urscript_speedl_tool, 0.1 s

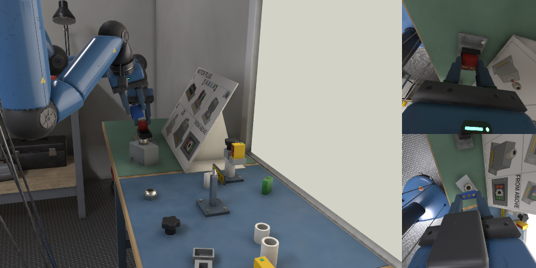R -189 229 1016, 16 92 37, 92 -27 27, 35. L -211 344 1273, 13 92 -36, 95 -1 32, 35. Base. Camera 410, 1 29 96, 100 -3 0

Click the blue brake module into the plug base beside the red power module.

speedl(in_tool([0.000, 0.000, 0.000, 0.00, 0.00, 0.00]), a=5) # right
rq_move(186) # right
speedl(in_tool([0.016, -0.005, 0.039, 0.00, 0.02, 0.05]), a=5) # left
rq_move(255) # left
set_base([0.000, 0.000, 0.00])
